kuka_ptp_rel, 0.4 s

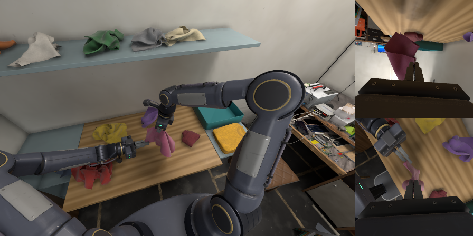R joints -9 26 16 101 -17 50 146, 458 -44 1059, 12 28 -95, 92 -40 -1, 2. L joints 32 53 27 109 61 38 29, 471 35 954, 20 -94 -29, 98 21 0, 2. Torso joints 559. Base. Camera 51 -20 1573, 65 -19 -73, -28 -96 0

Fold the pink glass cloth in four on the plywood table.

R: PTP_REL {A1 12.47, A2 -3.37, A3 6.56, A4 2.11, A5 12.30, A6 -3.67, A7 -19.24}
R: GRIP(0.7)
L: PTP_REL {A1 -10.73, A2 -12.38, A3 -7.77, A4 -0.52, A5 -10.27, A6 1.65, A7 18.46}
L: GRIP(5.2)
